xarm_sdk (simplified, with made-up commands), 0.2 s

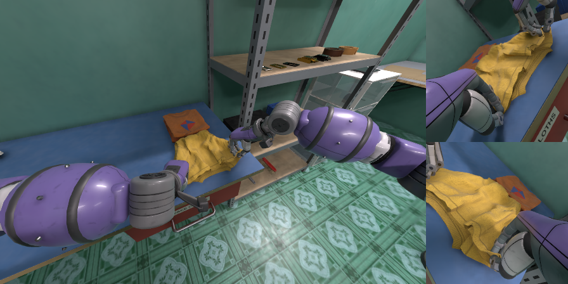R 538 -204 804, 0 0 -100, 82 58 0, 2, tips 16 42 120, 20 56 123, 4 62 124, -12 61 122. L 464 10 796, 17 3 -98, -95 26 -16, 0, tips 16 -44 120, 21 -56 123, 4 -59 123, -13 -59 122. Base. Head -14 41. Camera 200 -21 1192, 73 -19 -66, -25 -97 0
right.set_servo_cartesian([538.3, -203.6, 803.8, 179.9, 0.1, 125.2])
right.set_gripper_position(19)
right.move_thumb(16.4, 41.7, 120.3)
right.move_index(20.3, 56.1, 122.6)
right.move_middle(3.8, 61.7, 123.6)
right.move_ring(-12.4, 61.1, 122.0)
left.set_servo_cartesian([464.3, 9.8, 795.8, -170.8, 4.5, -104.6])
left.set_gripper_position(0)
left.move_thumb(16.2, -44.0, 120.3)
left.move_index(21.0, -55.8, 122.9)
left.move_middle(4.2, -59.2, 123.4)
left.move_ring(-12.8, -58.7, 121.7)
base.move(0.0, 0.0, 0.0)
head.move(-14.3, 41.2)

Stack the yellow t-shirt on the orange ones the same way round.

right.set_servo_cartesian([539.7, -202.0, 803.7, 179.8, 0.1, 125.2])
right.set_gripper_position(0)
right.move_thumb(20.1, 68.2, 105.2)
right.move_index(19.9, 40.1, 115.5)
right.move_middle(4.4, 52.6, 120.0)
right.move_ring(-12.3, 58.7, 122.0)
left.set_servo_cartesian([463.3, 9.9, 796.1, -170.8, 4.5, -104.6])
left.set_gripper_position(74)
left.move_thumb(15.0, -36.4, 123.5)
left.move_index(20.9, -61.0, 124.8)
left.move_middle(4.3, -61.1, 124.7)
left.move_ring(-12.7, -56.8, 121.7)
base.move(0.1, 0.1, 0.0)
head.move(-14.4, 41.2)
